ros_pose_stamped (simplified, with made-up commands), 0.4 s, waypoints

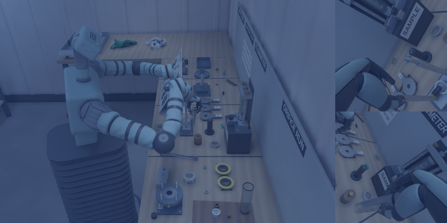R 515 -169 262, 0 1 -100, 98 18 0, 17, tips 12 23 105, 20 52 105, 6 54 105. L 555 59 210, 11 26 -96, -92 39 0, 15, tips 13 -20 104, 13 -59 105, 5 -36 62. Base. Camera 51 -1377 1148, 22 80 -56, 96 -29 -4
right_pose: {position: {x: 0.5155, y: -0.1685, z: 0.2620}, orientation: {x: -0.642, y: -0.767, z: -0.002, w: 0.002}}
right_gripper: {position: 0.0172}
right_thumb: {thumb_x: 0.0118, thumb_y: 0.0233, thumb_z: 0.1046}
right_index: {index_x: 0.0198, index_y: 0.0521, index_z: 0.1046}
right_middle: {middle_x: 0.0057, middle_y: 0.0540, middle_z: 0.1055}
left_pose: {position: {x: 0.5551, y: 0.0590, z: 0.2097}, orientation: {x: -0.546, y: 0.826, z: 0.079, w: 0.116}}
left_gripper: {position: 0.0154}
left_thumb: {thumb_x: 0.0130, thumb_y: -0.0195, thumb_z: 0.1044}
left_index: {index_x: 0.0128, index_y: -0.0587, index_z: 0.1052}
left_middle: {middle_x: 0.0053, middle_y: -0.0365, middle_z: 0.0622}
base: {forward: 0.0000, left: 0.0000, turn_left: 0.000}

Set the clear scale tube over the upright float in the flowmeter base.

right_pose: {position: {x: 0.5152, y: -0.1678, z: 0.2623}, orientation: {x: -0.642, y: -0.766, z: -0.002, w: 0.001}}
right_gripper: {position: 0.0025}
right_thumb: {thumb_x: 0.0138, thumb_y: 0.0340, thumb_z: 0.1016}
right_index: {index_x: 0.0189, index_y: 0.0478, index_z: 0.1034}
right_middle: {middle_x: 0.0047, middle_y: 0.0479, middle_z: 0.1032}
left_pose: {position: {x: 0.5541, y: 0.0595, z: 0.1209}, orientation: {x: -0.537, y: 0.827, z: 0.091, w: 0.141}}
left_gripper: {position: 0.0156}
left_thumb: {thumb_x: 0.0130, thumb_y: -0.0191, thumb_z: 0.1044}
left_index: {index_x: 0.0133, index_y: -0.0584, index_z: 0.1052}
left_middle: {middle_x: 0.0054, middle_y: -0.0364, middle_z: 0.0625}
base: {forward: -0.0004, left: -0.0006, turn_left: 0.000}
